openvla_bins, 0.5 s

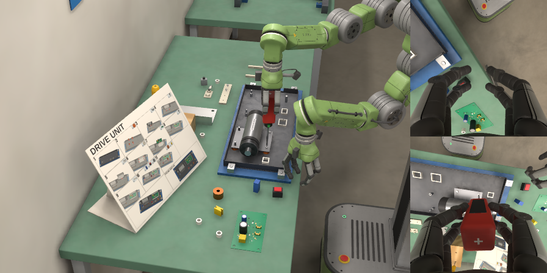R 215 -100 1830, 2 79 61, -3 61 -79, 33, tips 19 -24 145, 18 25 146, -18 26 146, -18 -25 146. L 303 126 1754, 1 79 61, 71 42 -56, 27, tips 18 22 146, 18 -21 146, -18 -22 146, -18 22 146. Base. Camera 1246, -2 -79 -61

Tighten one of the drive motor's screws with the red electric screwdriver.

129 133 132 128 128 128 37 128 128 128 128 128 128 129 128 128 128 128 128 128 128 128 128 128 128 55 128 128 128 128 128 128 128 128 128 128 128 128 128 128 128
